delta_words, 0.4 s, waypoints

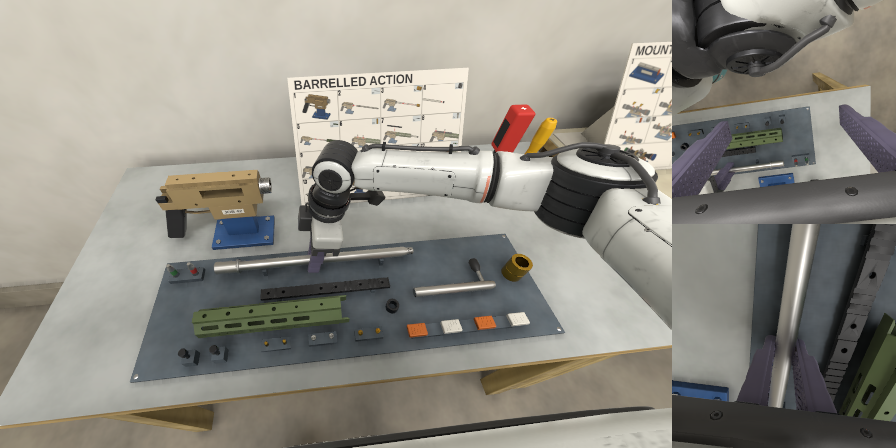R -48 523 321, -19 98 -2, 10 0 -99, 20. L -265 136 -7, 0 100 0, -99 0 -10, 128. Base. Head -6 51. Camera 1345, 0 78 63, 100 0 0

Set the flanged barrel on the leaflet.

R right 6 up 23 close 20 L right 0 B500500500
